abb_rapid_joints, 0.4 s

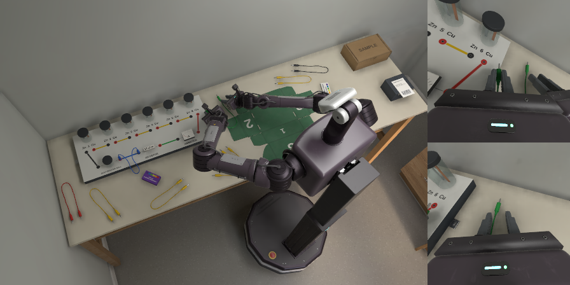R joints 41 14 -64 64 -3 -40 -121, 691 -9 899, 75 16 -64, 21 -98 0, 30. L joints 78 37 -113 86 -17 -32 -47, 662 133 938, 72 -14 -68, 5 -97 25, 11. Torso joints 840. Base. Camera -193 721 2612, 37 -27 -89, -60 -80 0
T_ROB_R: MoveAbsJ [41.3,13.6,-63.6,64.3,-3.4,-40.1,-121.2], vmax, fine, tool0;
T_ROB_R: g_MoveTo 29.9;
T_ROB_L: MoveAbsJ [78.5,36.5,-112.7,85.5,-16.7,-32.4,-47.4], vmax, fine, tool0;
T_ROB_L: g_MoveTo 10.6;
Set_torso [839.6];
Set_base [0.0,0.0,0.0];

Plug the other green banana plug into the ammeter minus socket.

T_ROB_R: MoveAbsJ [46.0,4.7,-64.3,45.2,-3.2,-31.2,-121.6], vmax, fine, tool0;
T_ROB_L: MoveAbsJ [78.5,36.6,-112.7,85.7,-16.7,-32.4,-47.5], vmax, fine, tool0;
T_ROB_L: g_MoveTo 0.4;
